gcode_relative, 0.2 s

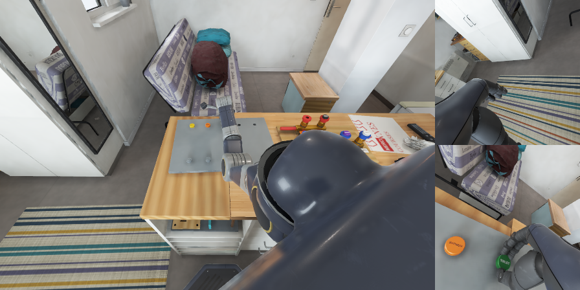R 574 -590 929, 0 0 -100, 57 -82 0, 21, tips 15 29 124, 23 64 125, 6 65 125, -10 40 60, -21 40 54. L 422 330 1065, 0 0 -100, -100 0 0, 96, tips 15 12 123, 21 -106 124, 4 -106 125, -13 -107 122, -28 -104 102. Base. Head -45 48. Camera 89 -56 1549, 47 -47 -74, -71 -71 0

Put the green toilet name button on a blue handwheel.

T1 G91 G1 X-2.3 Y-1.1 Z17.8 A0.0 B0.0 C0.0 S6.1
T1 M100 (little) -0.2 0.7 -1.1
